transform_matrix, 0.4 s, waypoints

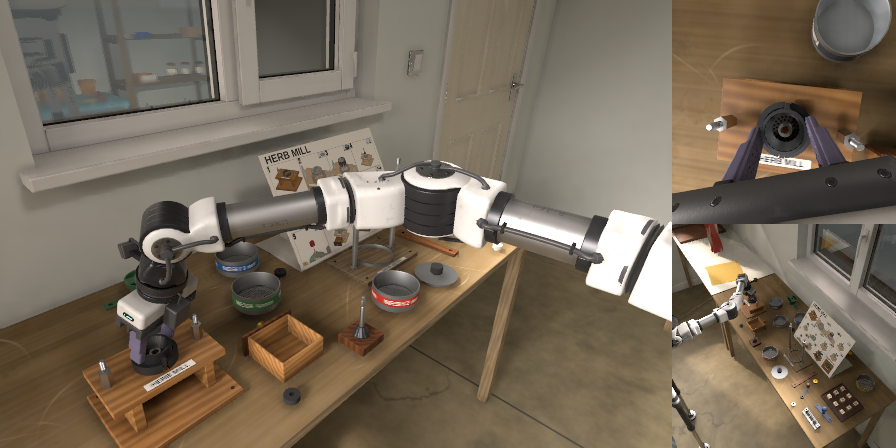R 886 332 109, 29 11 -95, 32 -95 -1, 51. Base. Camera 319 528 590, 61 -66 -45, -73 -69 2
matrix: 0.899 0.324 0.293 0.886 0.305 -0.946 0.109 0.332 0.313 -0.008 -0.950 0.109; gripper: 0.051
base: 0.000 0.000 0.000

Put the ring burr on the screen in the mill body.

matrix: 0.899 0.324 0.293 0.886 0.305 -0.946 0.109 0.332 0.313 -0.008 -0.950 0.107; gripper: 0.068
